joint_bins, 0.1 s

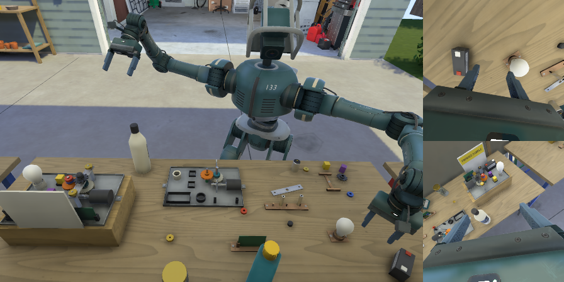R joints 115 85 -66 100 -87 92 -169, 426 -467 408, 72 7 -69, 10 -100 0, 110. L joints 111 78 -109 81 -85 92 -15, 431 530 124, 0 -2 -100, -30 -95 2, 60. Torso joints 323. Base. Camera 1009 275 743, -69 -38 -61, -49 87 2

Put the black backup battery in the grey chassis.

128 128 128 128 128 127 128 255 132 125 120 110 131 125 113 139 129 128 128 128
